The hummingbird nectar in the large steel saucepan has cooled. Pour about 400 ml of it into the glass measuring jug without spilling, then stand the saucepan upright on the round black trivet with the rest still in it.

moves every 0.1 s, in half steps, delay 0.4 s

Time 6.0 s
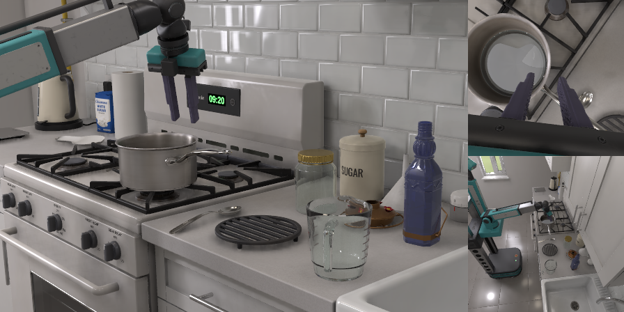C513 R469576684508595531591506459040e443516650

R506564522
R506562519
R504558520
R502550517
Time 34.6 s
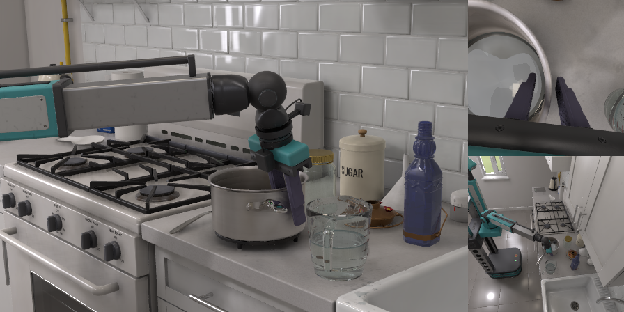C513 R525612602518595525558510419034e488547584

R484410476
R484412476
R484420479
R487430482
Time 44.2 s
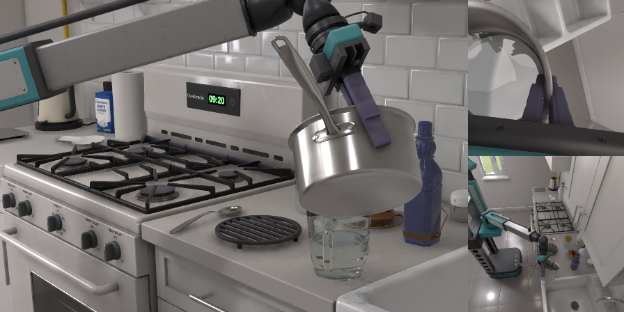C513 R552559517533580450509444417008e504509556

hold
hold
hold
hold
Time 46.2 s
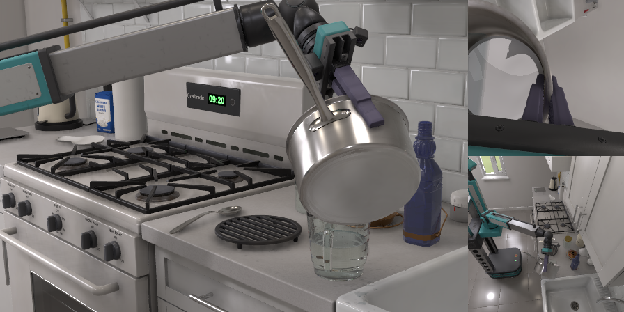C513 R551552525535558427507420440008e501517577

R496488504499500501500
hold
R497494497506500500500
R496500490513500502500
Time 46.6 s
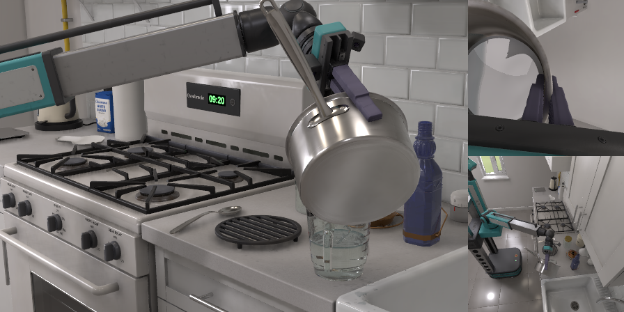C513 R551551527536552423506416446008e501519582

R497504479521500503500
R497510473528500505500
R499512472532500503500
R499514472532500503500
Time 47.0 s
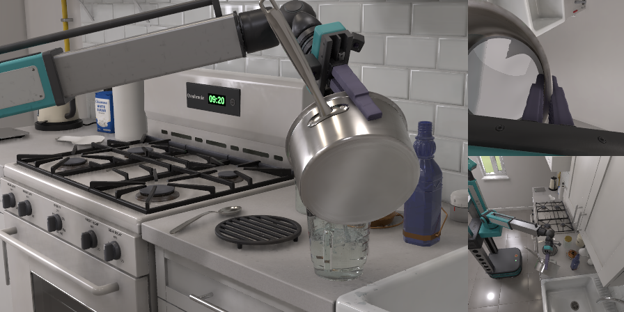C513 R551551527536552422506416446008e501519582

R499512474534500505500
R497510479535500504500
R498502483535502504500
R497496487532502503500
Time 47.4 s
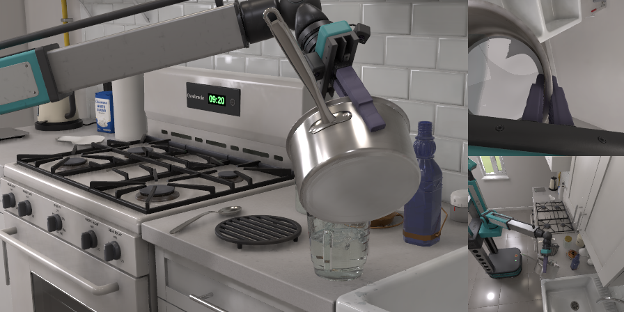C513 R551555522535566433508427432008e502514570

R496488493527500503500
R496486496521500503500
R496486501
hold
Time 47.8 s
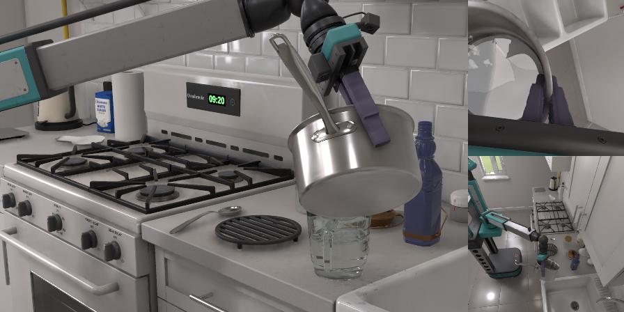C513 R552558517534580450509445417008e504508555

hold
R496490504508500501500
R494488502510500502500
hold
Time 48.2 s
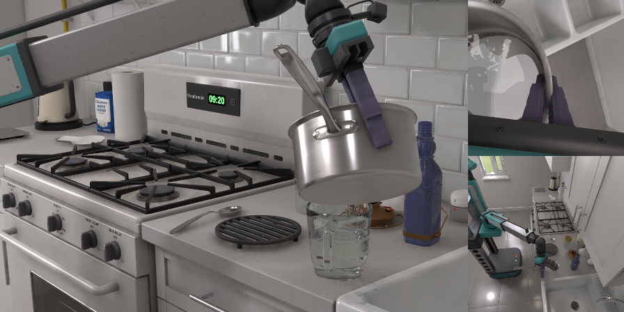C513 R552558515533586460510455411008e505504547

hold
hold
hold
hold
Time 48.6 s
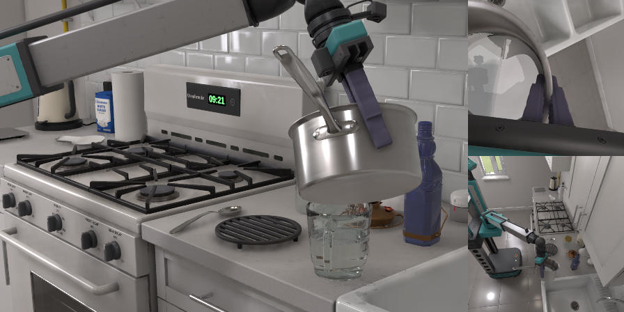C513 R552558515533586461509456411008e505504547

R496490504508500501500
hold
hold
hold
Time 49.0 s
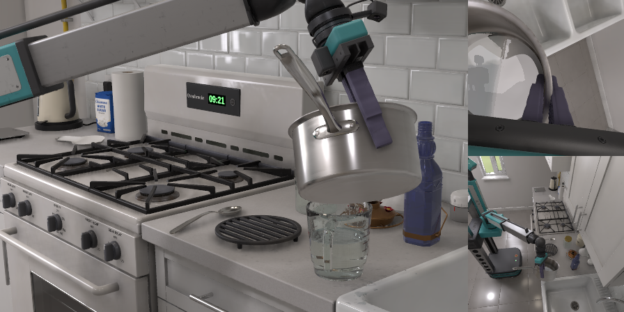C513 R552558515533586461509456411008e505504547

hold
hold
hold
hold
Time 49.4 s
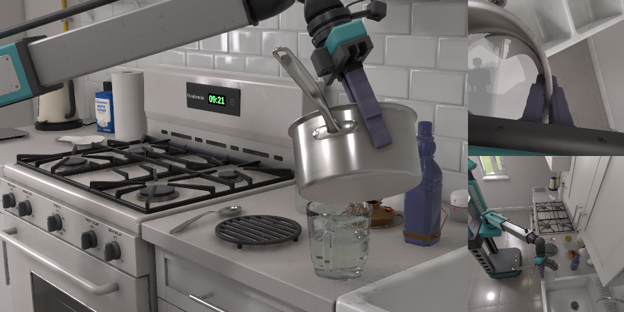C513 R552558515533586461509456411008e504504547

hold
hold
hold
hold
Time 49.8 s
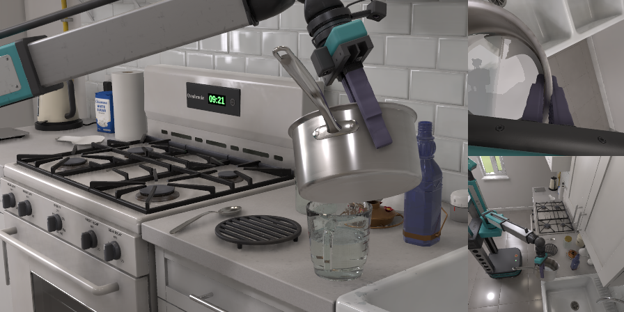C513 R552558515533586461509456411008e505504547

hold
hold
hold
hold
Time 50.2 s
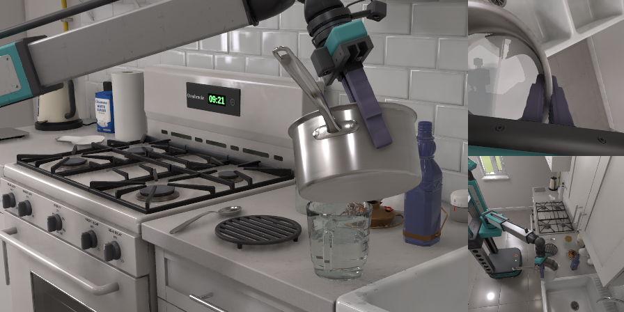C513 R552558515533586461509456411008e505504547

hold
hold
hold
hold
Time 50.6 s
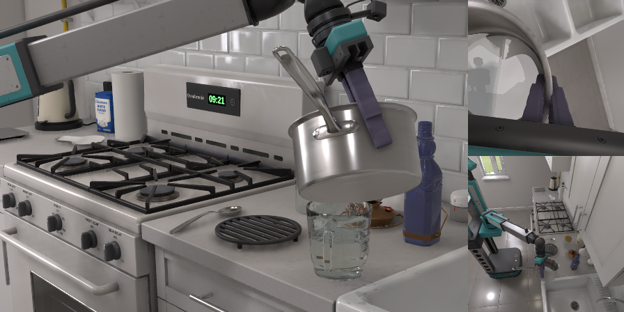C513 R552558515533586461509456411008e505504547

hold
hold
hold
hold
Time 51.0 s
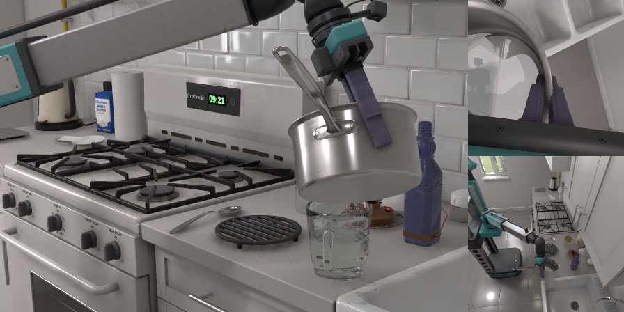C513 R552558515533586461509456411008e505504547

hold
hold
hold
hold
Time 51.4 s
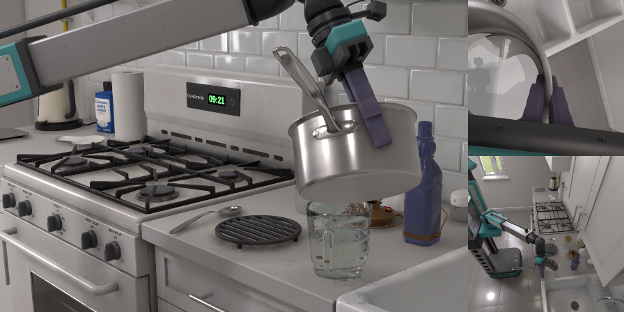C513 R552558515533586461509456411008e505504547

hold
hold
hold
hold
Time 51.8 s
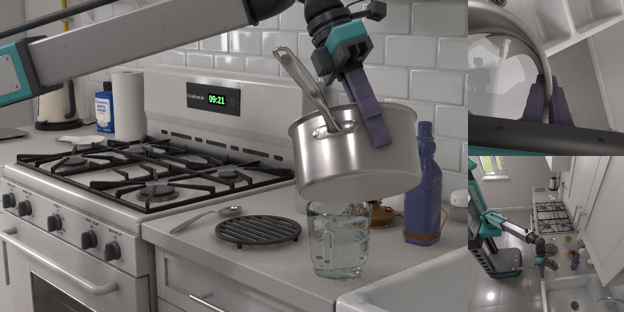C513 R552558515533586461509456411008e505504547

hold
hold
hold
hold
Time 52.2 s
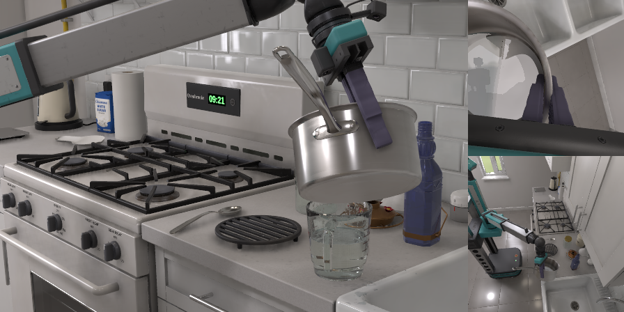C513 R552558515533586461509456411008e505504547

hold
hold
hold
hold
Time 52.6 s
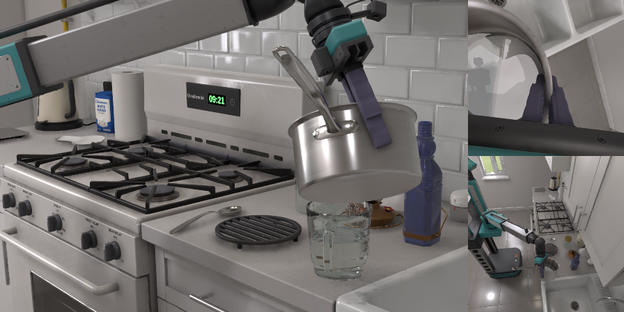C513 R552558515533586461509456411008e505504547

hold
hold
R496492504508500503500
R497492503511500504500
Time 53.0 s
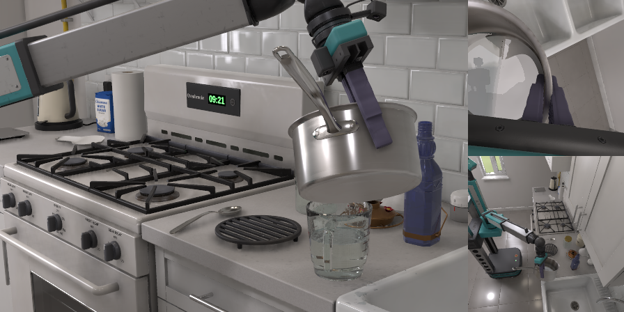C513 R552558515533586461509456411008e505504547

R496494504514500504500
R493496507515500502500
R489500512518498503500
R488502519521498503500
